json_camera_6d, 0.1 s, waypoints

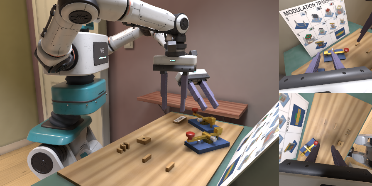R 112 44 698, 0 98 22, -91 -8 40, 50. L 262 47 791, 32 78 -53, -91 9 -41, 45. Base. Camera 359, 0 -98 -22
{"right": {"position": [0.112, 0.044, 0.698], "rotation": [-0.408, 0.200, -0.891, -0.913, -0.084, 0.400], "gripper": 0.050}, "left": {"position": [0.262, 0.047, 0.791], "rotation": [0.272, -0.616, -0.740, -0.907, 0.093, -0.411], "gripper": 0.045}, "base": [0.000, 0.000, 0.000]}

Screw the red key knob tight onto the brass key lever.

{"done": true}
